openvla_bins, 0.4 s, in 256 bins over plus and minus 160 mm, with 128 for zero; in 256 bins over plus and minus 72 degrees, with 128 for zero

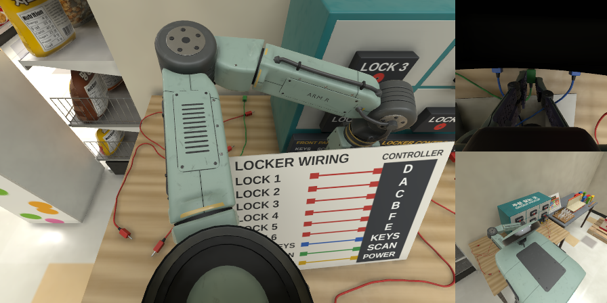R 284 32 590, -1 45 89, 100 -2 2, 16. Base. Head 0 53. Camera 561, 0 -60 -80

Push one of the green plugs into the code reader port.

128 124 134 133 128 128 0 128 128 128 128 128
